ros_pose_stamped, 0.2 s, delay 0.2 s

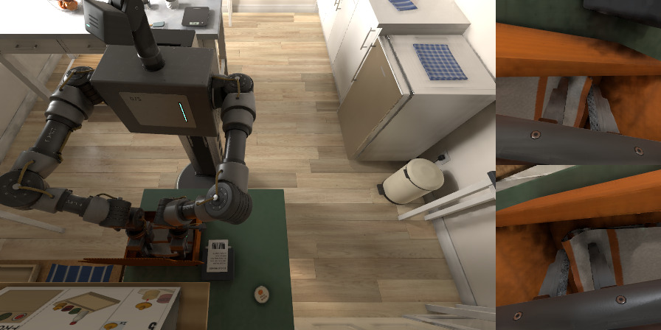R 548 -79 28, 43 7 -90, -90 -5 -44, 26. L 540 64 28, 44 -2 -90, 90 5 44, 26. Base. Camera 627 327 994, -46 -3 -89, -6 100 0
right_pose: {position: {x: 0.5483, y: -0.0786, z: 0.0285}, orientation: {x: -0.711, y: 0.666, z: -0.138, w: 0.177}}
right_gripper: {position: 0.0258}
left_pose: {position: {x: 0.5398, y: 0.0638, z: 0.0283}, orientation: {x: 0.673, y: 0.705, z: 0.149, w: 0.170}}
left_gripper: {position: 0.0256}
base: {forward: 0.0000, left: 0.0000, turn_left: 0.000}

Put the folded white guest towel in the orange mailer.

right_pose: {position: {x: 0.5510, y: -0.0789, z: 0.0273}, orientation: {x: -0.709, y: 0.665, z: -0.144, w: 0.186}}
left_pose: {position: {x: 0.5426, y: 0.0645, z: 0.0277}, orientation: {x: 0.671, y: 0.704, z: 0.154, w: 0.174}}
